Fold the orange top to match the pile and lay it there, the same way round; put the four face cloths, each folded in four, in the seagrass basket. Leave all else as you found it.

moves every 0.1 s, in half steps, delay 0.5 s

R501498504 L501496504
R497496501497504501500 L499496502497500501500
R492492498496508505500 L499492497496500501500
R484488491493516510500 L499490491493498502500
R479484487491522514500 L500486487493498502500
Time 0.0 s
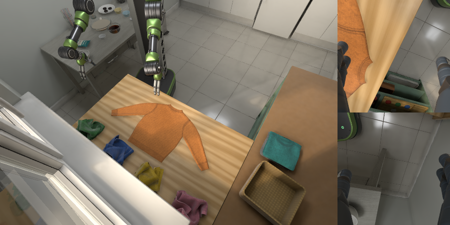C558 R334728491500600500469500405126t500425646i512574647m488574647e351641552 L470728448500600500531500595126t500575645i512426647m488426647e469636510

R471482485490528518500 L500484485491498503500
R467476483489534522500 L501480484490498505500
R463470484486538523500 L500478479487498507500
R463466484486542523500 L501474477486498506500
R464466489485542520500 L501472475484498505500
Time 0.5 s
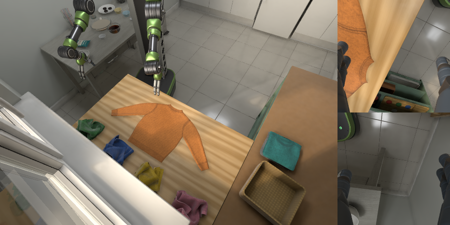C558 R333727490498600499465498406126t500425646i512574647m488574647e351641553 L470727447499600498531502595126t500575645i512426647m488426647e469637511

R465464491485544520500 L501468475483498507500
R468462494486544519500 L502466473483498507500
R470462497486544517500 L500462473481498507500
R473460500487544515500 L500462475481498507500
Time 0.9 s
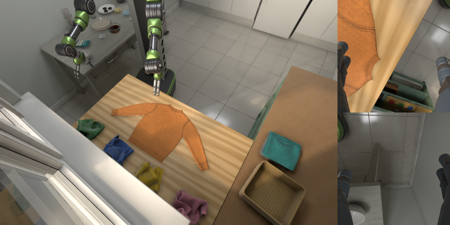C558 R327723486485599494450488414126t500425646i512574647m488574647e351643555 L470724443497600493529508595126t500575645i512426647m488426647e470638513

R473460500487544515500 L501460477481498507500
R476458503487546515500 L503458478481498507500
R479458506488546513500 L504456480481498507500
R480458510486546510500 L503458482483498507500
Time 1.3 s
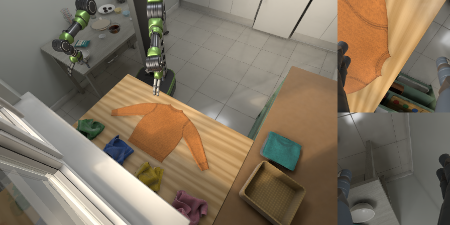C558 R321718484472596492433474431126t500425646i512574647m488574647e351645559 L470720438493598484528518594126t500575645i512426647m488426647e471641515

R482458511487546508500 L503456484483498507500
R485458514485546508500 L503454484482498505500
R487458515486546506500 L502452486482498505500
R490458518486546504500 L502450488482500505500
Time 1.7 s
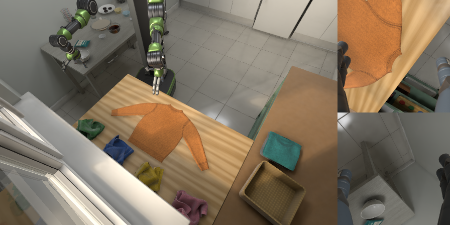C558 R316711484462592493420463452126t500425646i512574647m488574647e351647561 L470713434490596473526529592126t500575645i512426647m488426647e472643519

R494458519486546504500 L504448489481500507500
R496458520487546502500 L503450490481500507500
R498458520487546500500 L504450493481500507500
R502458521488546498500 L504448495482500505500
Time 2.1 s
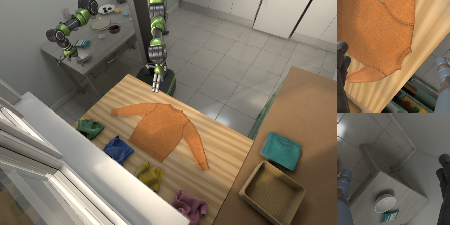C558 R313704485455589498413456478126t500425646i512574647m488574647e352649565 L471706430487592464523539589126t500575645i512426647m488426647e473645522

R504458522486546498500 L503446497482500505500
R505458523486546498500 L503444499482500505500
R507460523487544496500 L503444499482500505500
R511460524485544493500 L503444503482500505500
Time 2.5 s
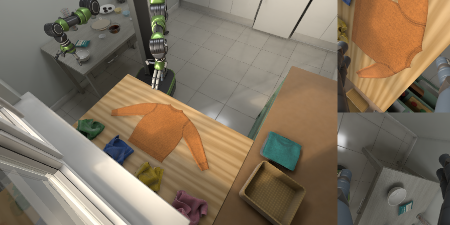C558 R312697488453588503412453505126t500425646i512574647m488574647e352651568 L471698428484587454522548585126t500575645i512426647m488426647e474647525

R514460523486544491500 L503444505482500505500
R517460524486544491500 L505442506480500504500
R519460525487544489500 L504440508480502504500
R522458524485542489500 L503440509480502502500
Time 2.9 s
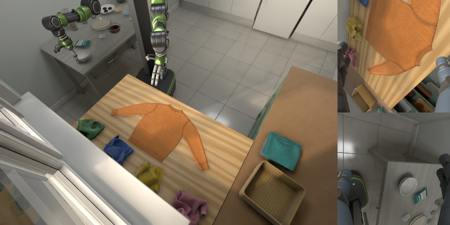C558 R312690491455589508416455532126t500425646i512574647m488574647e353653571 L472689426481582445520558579126t500575645i512426647m488426647e475649528

R522458524485542487500 L503440511482502503500
R524458524486542485500 L502440515482502503500
R526458523486542483500 L501440517482502505500
R529458522485540483500 L501440517482502503500
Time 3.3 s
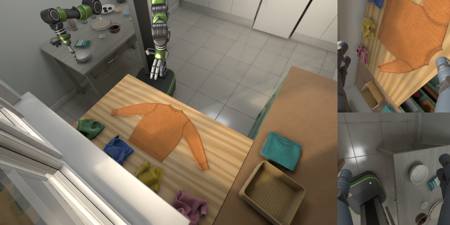C558 R314684495462592512426462556126t500425646i512574647m488574647e353654575 L472680426479575437518566573126t500575645i512426647m488426647e475651531

R531458522485540483500 L501442517482502503500
R531458522485538481500 L500446519482502503500
R533456521485538481500 L500450519484502503500
R532458518485534481500 L501456517487500502500
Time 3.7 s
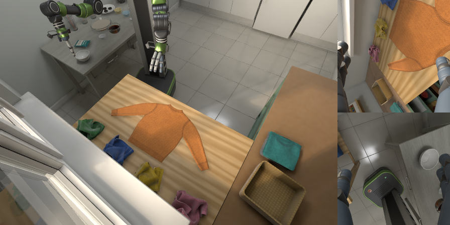C558 R318677499471595512440473575126t500425646i512574647m488574647e354655578 L473670427477567430518574565126t500575645i512426647m488426647e476653535

R530462518487532481500 L501462517489500501500
R525466514488526484500 L500468515489500501500
R522472511492520487500 L500472513491502501500
R514482509495512490500 L499480510
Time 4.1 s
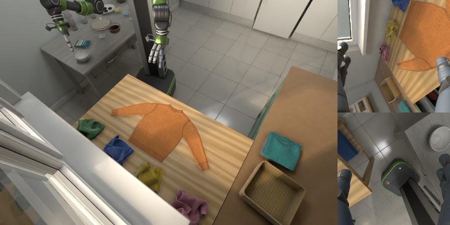C558 R324670502484598508457485589126t500425646i512574647m488574647e355657581 L473660430475559423517580557126t500575645i512426647m488426647e476654538

R508490507
R503496503499502497500
R501498503
hold
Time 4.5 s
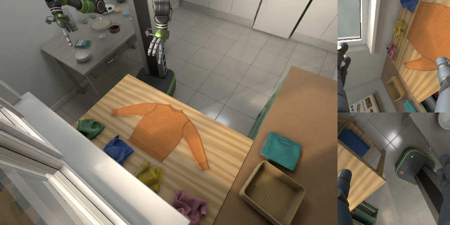C558 R329664504495600502474496596126t500425646i512574647m488574647e356658584 L473654432474554420517584551126t500575645i512426647m488426647e476655541

hold
hold
hold
R499498504 L501496504
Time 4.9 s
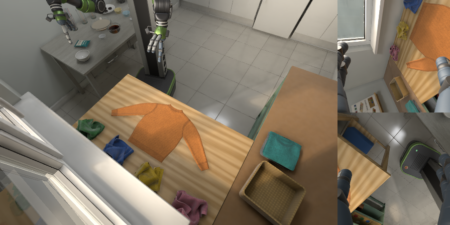C558 R331662505500600500479500598126t500425646i512574647m488574647e356658585 L473651433473552419516586549126t500575645i512426647m488426647e476655541

hold
R499498504 L501496504
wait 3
B502503499
B504509498
B507516496
B510522494
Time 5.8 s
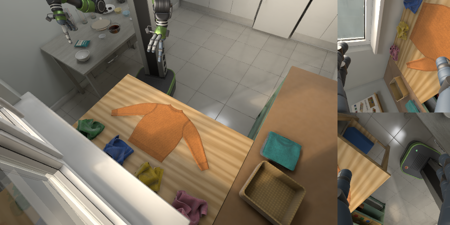C558 R331662505500600500479500598126t500425646i512574647m488574647e356658585 L473651433473552419516586549126t500575645i512426647m488426647e476655541

R509498499 B514528492
B517534491
B519540490
B522545488
B524549487
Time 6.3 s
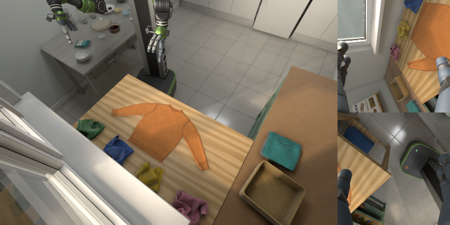C558 R332662504500600500479500598126t500425646i512574647m488574647e359658583 L473651431473551419517586549126t500575645i512426647m488426647e478655539

B526553485
B528557485
B530561483
B531564483
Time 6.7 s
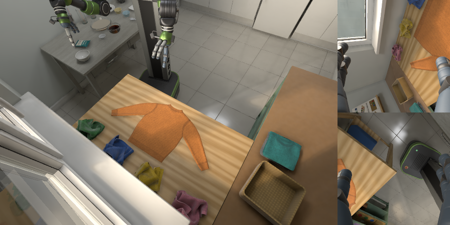C558 R341662496500600500482500598126t500425646i512574647m488574647e369658575 L480651419471552419518586548126t500575645i512426647m488426647e487655527

B532566482
B533568482
B534569482
B534570481
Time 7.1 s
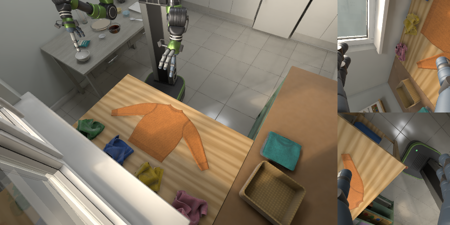C558 R353662483500600500486500599126t500425646i512574647m488574647e384658560 L489651401468552421520586547126t500575645i512426647m488426647e501655508

B535570481
B534569481
B533568482
B532566482
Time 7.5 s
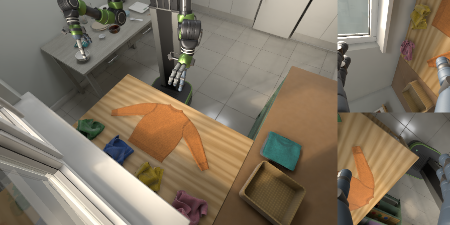C558 R368662465500600500491500600126t500425646i512574647m488574647e403658541 L500651377464552422522586546126t500575645i512426647m488426647e517655483

L498496506498500499500 B532564483
B530561484
B528557485
B526553485
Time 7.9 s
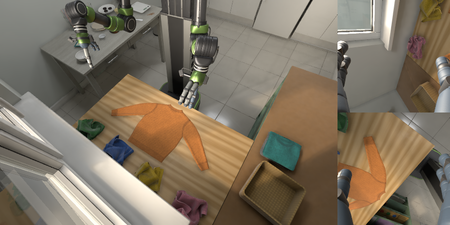C558 R383662446500600500496500600126t500425646i512574647m488574647e422658520 L510651350460552424525586545126t500575645i512426647m488426647e533655456

B524549487
L498496506 B522545488
B519540490
B516534491
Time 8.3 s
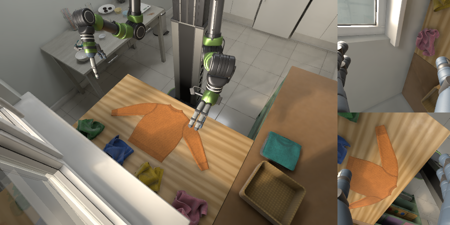C558 R397662427500600500501500600126t500425646i512574647m488574647e439658500 L519651326456551426527586544126t500575645i512426647m488426647e546656431

B513528492
B511522494
B508516496
B505509498
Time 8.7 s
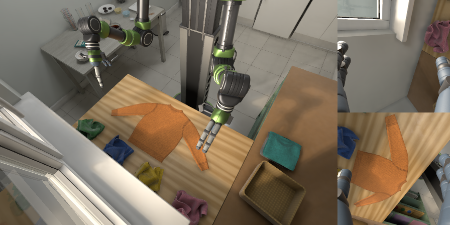C558 R406662413500600500505500600126t500425646i512574647m488574647e451658484 L524651306453551428529586542126t500575645i512426647m488426647e555656410

hold
hold
hold
hold
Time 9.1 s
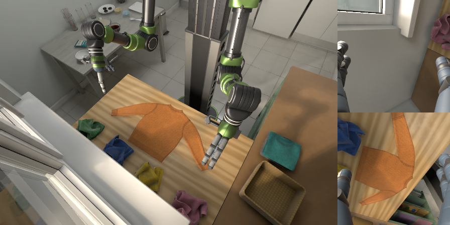C558 R411662404500600500507500600126t500425646i512574647m488574647e458658474 L527651295452551429530586542126t500575645i512426647m488426647e560656398

L502500501
hold
hold
hold
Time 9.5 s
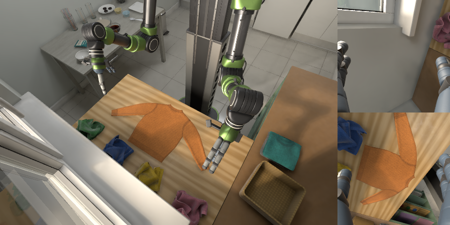C558 R412662402500600500508500600126t500425646i512574647m488574647e459658472 L527651292451551429530586542126t500575645i512426647m488426647e561656396

hold
L512498502499494502500
L523500499501488504500
L544502495501480509500
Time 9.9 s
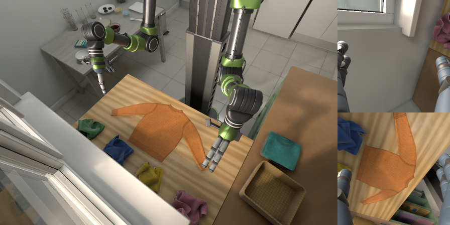C558 R412662402500600500508500600126t500425646i512574647m488574647e459658472 L527651293451551429530586542126t500575645i512426647m488426647e561656396

L557502493503474511500
L568504492503468516500
L574504492503464516500
L577504495503462516500
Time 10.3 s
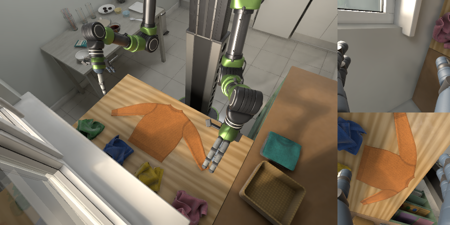C558 R412662402500600500508500600126t500425646i512574647m488574647e459658472 L527651293452551429530586542126t500575645i512426647m488426647e561656396

L576504499503462516500
L577506501503464516500
L577506503505464518500
L578506504505464518500
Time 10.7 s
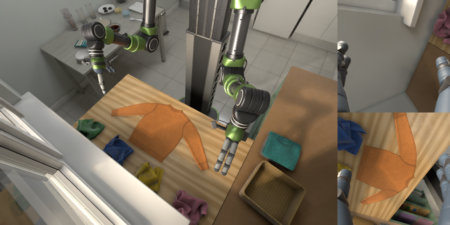C558 R412662402500600500508500600126t500425646i512574647m488574647e459658472 L535652291459550424519587546126t500575645i512426647m488426647e563656397

L577506508505462518500
L577508509503462516500
L576508513503462516500
L575508515503462518500
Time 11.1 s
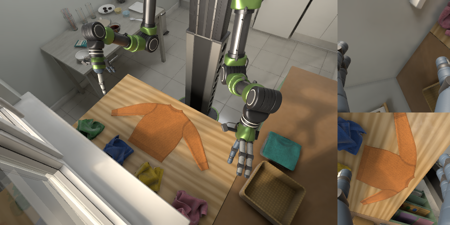C558 R412662402500600500508500600126t500425646i512574647m488574647e459658472 L548653290471548417500586550126t500575645i512426647m488426647e566657400

L574508517505464518500
L573508521505464518500
L573508523505464518500
L572510525503462518500
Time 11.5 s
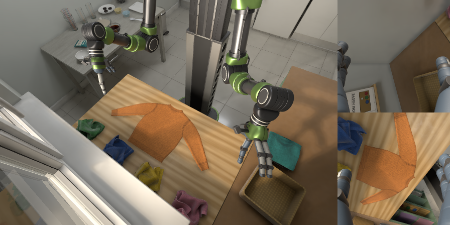C558 R412662402500600500508500600126t500425646i512574647m488574647e459658472 L562654290484548414480584551126t500575645i512426647m488426647e569658403

L571510527502462520500
L571512529502462520500
L568510532504464520500
L565510533504464520500
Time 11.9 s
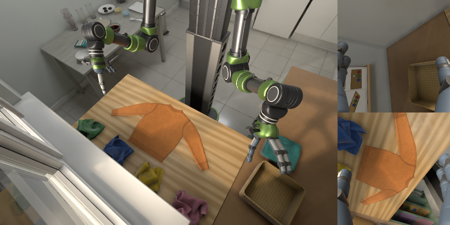C558 R412662402500600500508500600126t500425646i512574647m488574647e459658472 L574656292498550413461580546126t500575645i512426647m488426647e570659406

L563510534504464520500
L562512536504464520500
L561512538502464520500
L559512539502464520500
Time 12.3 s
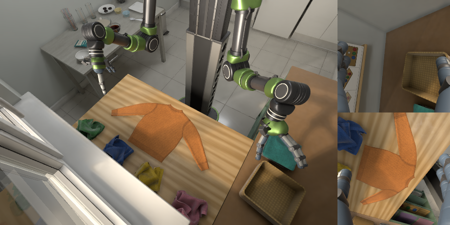C558 R412662402500600500508500600126t500425646i512574647m488574647e459658472 L587658296511552415444574538126t500575645i512426647m488426647e572660409

L556512541502464520500
L554512542504464520500
L553512544504464522500
L551512545504464522500
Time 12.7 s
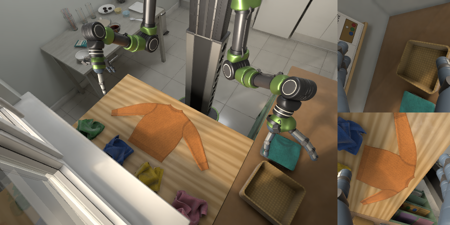C558 R412662402500600500508500600126t500425646i512574647m488574647e459658471 L598660301521556420429565526126t500575645i512426647m488426647e573660412

L550512547502464521500
L546512548502464521500
L543514549502466521500
L539512548502466521500
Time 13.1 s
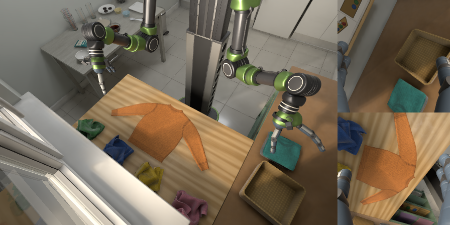C558 R412662402500600500508500600126t500425646i512574647m488574647e459658471 L608662308531560426418556511126t500575645i512426647m488426647e573661415

L539514550501466523500
L537512549501464523500
L534512551501466523500
L532510550501466523500
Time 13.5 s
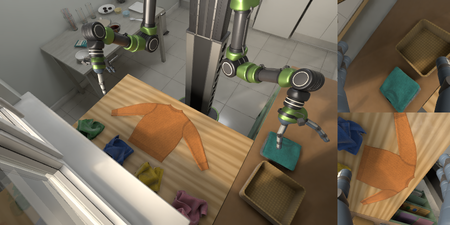C558 R412662402500600500508500600126t500425646i512574647m488574647e459658471 L616665315537566434411545494126t500575645i512426647m488426647e572661418

L530512551501466523500
L528512551501466523500
L524512551501466523500
L522510551500466525500
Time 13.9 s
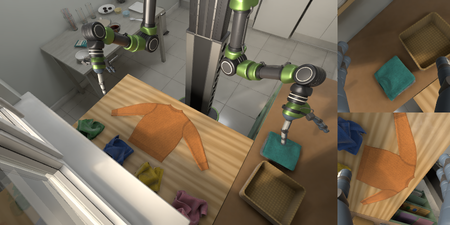C558 R412662402500600500508500600126t500425646i512574647m488574647e459658471 L623667323540572443408533477126t500575645i512426647m488426647e572661421

L520510550500466525500
L517510547499468525500
L515508545499470523500
L511506537498476518500
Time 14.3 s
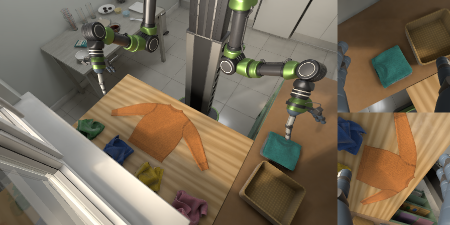C558 R412662402500600500508500600126t500425646i512574647m488574647e459658471 L628670331540577451411520459126t500575645i512426647m488426647e570661424

L509504530500480515500
hold
L503500511
hold
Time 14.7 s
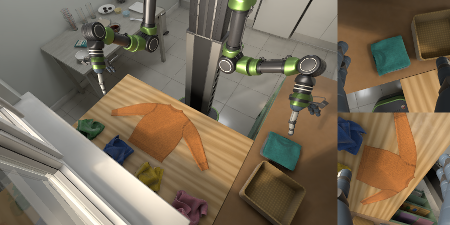C558 R412662402500600500508500600126t500425646i512574647m488574647e459658471 L631672340537583459419508442126t500575645i512426647m488426647e569662426

hold
L499500502
hold
R499500504 L494500498
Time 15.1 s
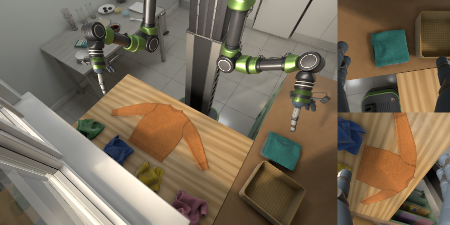C558 R412662402500600500508500600126t500425646i512574647m488574647e459658471 L633673345534586463426500433126t500575645i512426647m488426647e568662427

R498502506499496502500 L486500491500504500500
R497506510499494504500 L474500483498508499500
R496508511498490506500 L462500473498512499500
R493512515498490508500 L449500467499514502500
R493514517497486510500 L437500461499518502500
R492516518499486510500 L425500458499520502500
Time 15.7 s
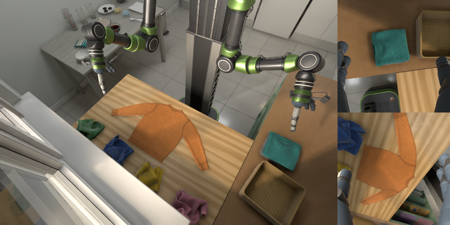C558 R412662402500600500508500600126t500425646i512574647m488574647e459658471 L633673345534587463426500432126t500575645i512426647m488426647e567662428

R491516520498484512500 L417500457500524500500
R490516520498484512500 L413500458500524500500
R490516520496482511500 L410500461500524500500
R490514518496482511500 L406500464499524502500
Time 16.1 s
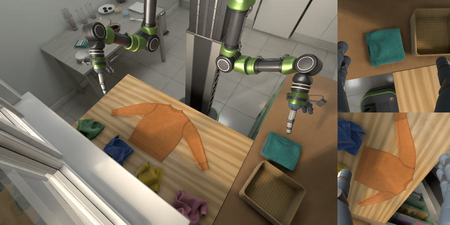C558 R411663403497600499503501600126t500425646i512574647m488574647e460658473 L627673341532586461423500436126t500575645i512426647m488426647e567662428

R492514518496482511500 L405500468499524502500
R492516518496484511500 L405500470499526502500
R492514518496484511500 L403502474498526499500
R494514519498484512500 L402502480498526499500
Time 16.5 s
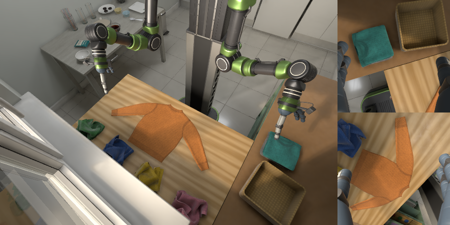C558 R409666406491600498494502600126t500425646i512574647m488574647e462660477 L614673333527587458416500446126t500575645i512426647m488426647e566662428

R495512517498482514500 L400502485500526500500
R495512517496484513500 L401500490499524502500
R495512517496484513500 L400500492499524502500
R495510515496484513500 L401502496499524502500
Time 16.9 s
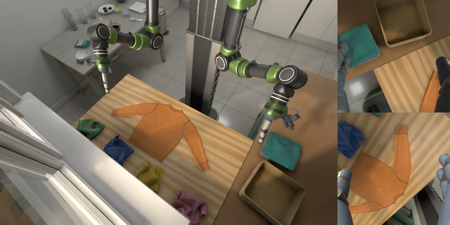C558 R407668409485599495484503599126t500425646i512574647m488574647e465660480 L598674327521587455409500458126t500575645i512426647m488426647e566662429

R497512516496484513500 L399502500499526502500
R495510515496484513500 L400502504499526502500
R497510516496486511500 L399500508499526502500
R498508514496486513500 L400500512500524500500
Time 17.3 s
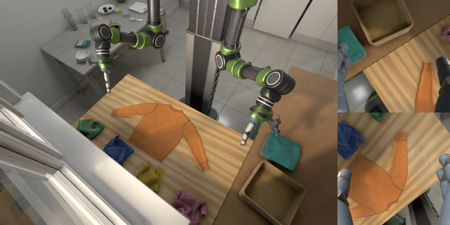C558 R406671411478597491474503597126t500425646i512574647m488574647e468661484 L581674324514587452404501472126t500575645i512426647m488426647e566662430

R498508514496486513500 L400500517500524500500
R498506514494484513500 L401500521500524500500
R498506512494486513500 L404502526499526502500
R500506513494486513500 L407502529499526502500
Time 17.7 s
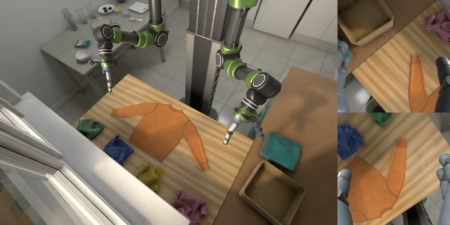C558 R405673413472595487465503594126t500425646i512574647m488574647e472661487 L564675323507587450401500486126t500575645i512426647m488426647e566662431

R501506511496488513500 L411502531499524502500
R501504511496488511500 L419500531500522500500
R501502511497490510500 L430500530500518500500
R500500508497490510500 L442500526499516502500
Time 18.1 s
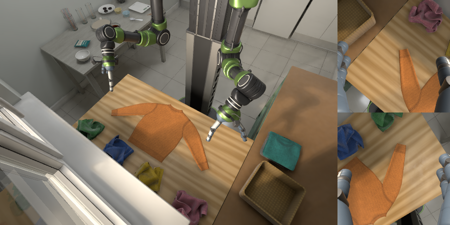C558 R404674415466592482457502590126t500425646i512574647m488574647e475662491 L547675325501587450400501500126t500575645i512426647m488426647e567662432

R500500506498492508500 L453500523499514502500
R501500504 L467500517
hold
hold
